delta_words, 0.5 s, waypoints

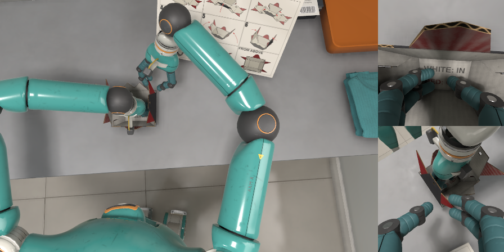R -100 786 297, -30 91 -28, -85 -12 51, 23, tips 0 -21 145, 12 19 146, -12 20 146. L -172 932 252, 2 99 15, -100 3 -1, 18, tips 0 18 145, 12 -18 147, -12 -17 146. Base. Camera 1772, 0 98 21, 100 0 0

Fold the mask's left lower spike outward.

R left 13 down 1 away 10 tipnear 7 cw 4 tipright 8 close 1t500500500i500500500m500500500 L down 12 near 1 tipleft 1 open 9t500499500i500481505m500500500 B500500500
